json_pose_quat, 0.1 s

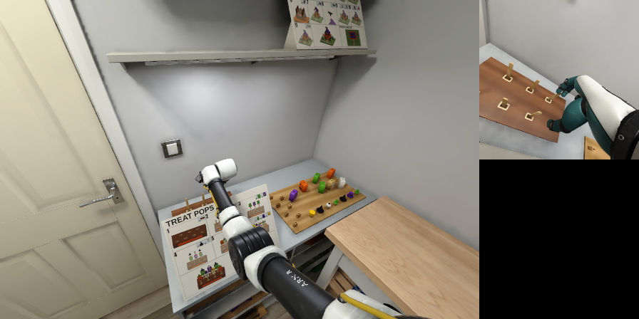R 693 -190 170, 1 0 -100, 100 0 1, 63, tips 15 8 124, 24 85 125, 6 86 125, -10 40 66, -22 39 60. Base. Head -23 33. Camera 74 -36 759, 77 -33 -54, -40 -92 0
{"arm": {"position": [0.693, -0.190, 0.170], "rotation": [0.003, 0.708, 0.707, 0.001], "gripper": 0.063, "thumb": [0.015, 0.008, 0.124], "index": [0.024, 0.085, 0.125], "middle": [0.006, 0.086, 0.125], "ring": [-0.010, 0.040, 0.066], "little": [-0.022, 0.039, 0.060]}, "base": [0.000, 0.000, 0.000], "head": [-0.409, 0.574]}

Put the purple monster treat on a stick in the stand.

{"arm": {"rotation": [0.002, 0.708, 0.707, 0.001], "thumb": [0.015, 0.009, 0.124], "little": [-0.021, 0.039, 0.060]}, "base": [0.009, -0.052, 0.014]}
